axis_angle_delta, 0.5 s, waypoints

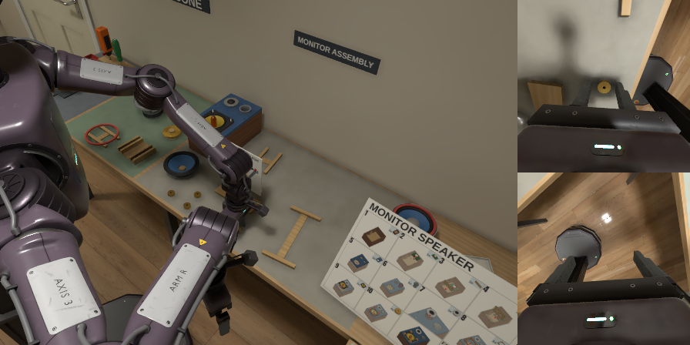R 302 -313 192, 0 0 -100, 0 -100 0, 110. L 485 -35 19, 0 0 -100, -87 -49 0, 44. Base. Camera 213 -673 979, 33 62 -71, 89 -45 2

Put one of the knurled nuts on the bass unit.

right position: 0.0 0.0 0.0; rotation: -0.74 -0.66 -0.12 0.1
left position: 0.0 0.0 0.5; rotation: -0.16 0.23 -0.96 0.3; gripper: 1.3
base: 0.0 0.0 0.0
